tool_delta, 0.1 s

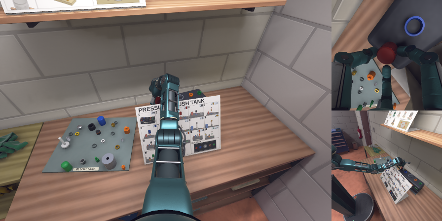R -52 556 644, -15 96 25, 51 29 -81, 39, tips 0 -27 153, 25 15 153, -23 13 153. Base. Camera 726, 0 70 71, 100 0 0

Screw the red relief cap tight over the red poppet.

R510496502505500500498t500500500i497498499m500500499 B500500500
